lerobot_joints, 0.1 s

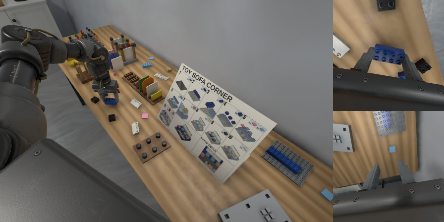R joints 118 40 -122 94 -75 20 -109, 550 -358 242, 0 0 -100, 93 -36 0, 42. L joints 92 60 -123 67 -61 12 127, 498 604 43, 0 0 -100, -44 90 0, 63. Torso joints 715. Base. Head 30 49. Camera 118 40 648, 57 33 -75, 50 -87 0
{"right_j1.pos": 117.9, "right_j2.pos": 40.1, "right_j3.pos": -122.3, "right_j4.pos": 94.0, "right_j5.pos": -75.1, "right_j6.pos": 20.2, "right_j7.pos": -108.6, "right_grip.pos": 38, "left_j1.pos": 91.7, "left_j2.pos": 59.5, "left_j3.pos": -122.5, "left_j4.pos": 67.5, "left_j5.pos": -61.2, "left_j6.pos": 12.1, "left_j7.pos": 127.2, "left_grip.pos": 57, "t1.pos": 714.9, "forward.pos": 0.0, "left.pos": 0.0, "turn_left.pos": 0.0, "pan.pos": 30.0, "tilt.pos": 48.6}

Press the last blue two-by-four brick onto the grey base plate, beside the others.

{"right_j1.pos": 118.0, "right_j2.pos": 40.1, "right_j3.pos": -122.3, "right_j4.pos": 94.0, "right_j5.pos": -75.1, "right_j6.pos": 20.2, "right_j7.pos": -108.6, "right_grip.pos": 38, "left_j1.pos": 98.0, "left_j2.pos": 62.4, "left_j3.pos": -120.9, "left_j4.pos": 80.7, "left_j5.pos": -67.0, "left_j6.pos": 7.3, "left_j7.pos": 127.1, "left_grip.pos": 48, "t1.pos": 714.9, "forward.pos": 0.0, "left.pos": 0.0, "turn_left.pos": 0.0, "pan.pos": 30.0, "tilt.pos": 48.6}
